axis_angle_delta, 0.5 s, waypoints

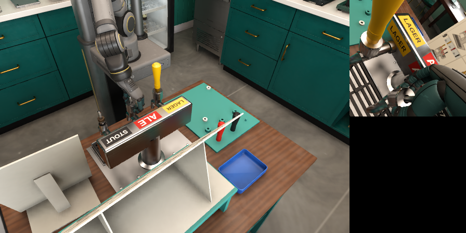R 420 -183 204, -30 -9 -95, 92 24 -31, 31, tips 14 17 104, 20 60 105, 5 61 105. Base. Camera 968 -458 747, -54 46 -71, 63 77 2

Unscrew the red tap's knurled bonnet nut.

position: -0.3 0.0 0.2; rotation: 0.01 0.01 1.00 75.0; gripper: 1.7; thumb: -0.1 1.6 -0.4; index: -0.1 -0.9 -0.2; middle: 0.0 -0.8 -0.3
base: 0.0 0.0 0.0
